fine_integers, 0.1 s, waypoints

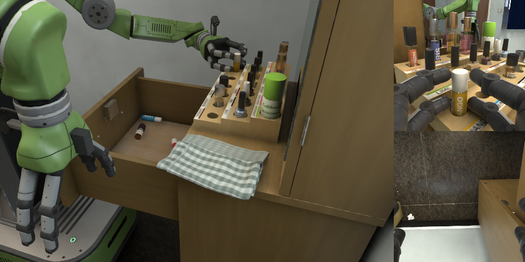R 454 -361 212, 0 0 -100, 0 100 0, 126, tips 19 -74 146, 18 74 147, -18 74 146, -18 -74 147. L 582 197 231, 71 -70 0, -70 -71 0, 19, tips 19 18 146, 18 -17 146, -18 -17 146, -18 18 147. Base. Camera 725 -613 564, -24 78 -57, 95 30 1
45446,-36108,21171,-18,-31413,-33,12610,1865,-7438,14643,1842,7393,14658,-1842,7359,14643,-1842,-7409,14657,58155,19748,23053,17636,-7289,17644,1895,1861,1798,14600,1842,-1697,14624,-1842,-1705,14591,-1842,1767,14653,0,0,0

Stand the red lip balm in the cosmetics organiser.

45443,-36177,21143,-18,-31414,-47,12610,1803,-7441,14591,1842,7424,14646,-1842,7390,14631,-1842,-7401,14617,58078,19727,23087,17633,-7286,17644,2299,1861,1944,14613,1842,-1977,14625,-1842,-1954,14602,-1842,1997,14655,-25,13,4
